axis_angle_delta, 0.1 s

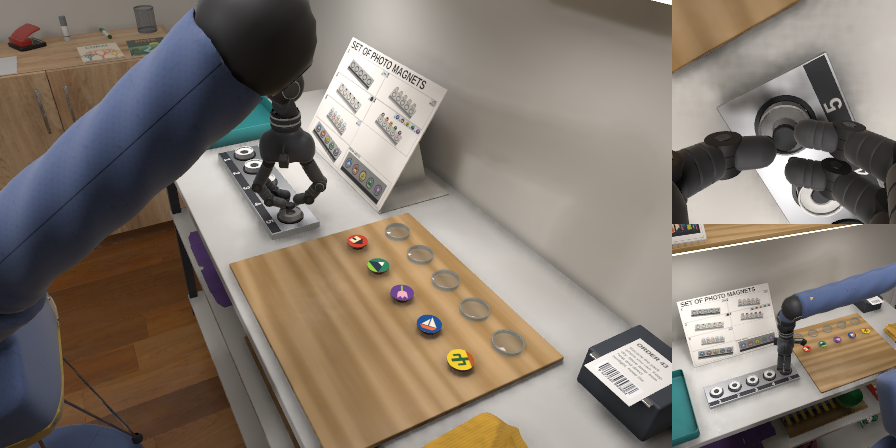R 674 42 51, 1 0 -100, -86 50 0, 9, tips 0 -17 159, 15 16 161, -15 12 159. Base. Camera 338 -868 672, 36 74 -57, 90 -44 0

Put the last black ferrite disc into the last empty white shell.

position: -0.1 0.0 -0.4; rotation: 0.85 -0.51 0.14 0.1; gripper: 0.0; thumb: 0.0 0.3 -0.1; index: 0.0 -0.4 -0.2; middle: 0.0 0.0 0.0
